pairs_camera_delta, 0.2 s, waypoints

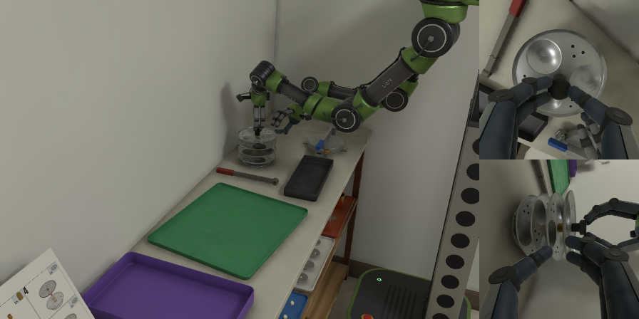R 150 -130 2159, -70 52 -49, -17 -79 -60, 16, tips 0 -17 146, 12 16 146, -12 16 147. L 68 -134 2070, -2 90 44, -13 -44 89, 20, tips 0 20 146, 12 -18 147, -12 -17 146. Base. Camera 964, 2 -89 -45

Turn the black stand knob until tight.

R: position x=-1 y=+0 z=+1 grip=+1 thumb thumb_x=+0 thumb_y=+0 thumb_z=+0 index index_x=+0 index_y=+1 index_z=+0 middle middle_x=+0 middle_y=+1 middle_z=+0 | L: position x=+2 y=+4 z=+2 rotation rx=-0.3 ry=+34.5 rz=+16.6 grip=-1 thumb thumb_x=+0 thumb_y=-1 thumb_z=+0 index index_x=+0 index_y=+0 index_z=+0 middle middle_x=+0 middle_y=+0 middle_z=+0 | base forward=+0 left=+1 turn_left=+0.0
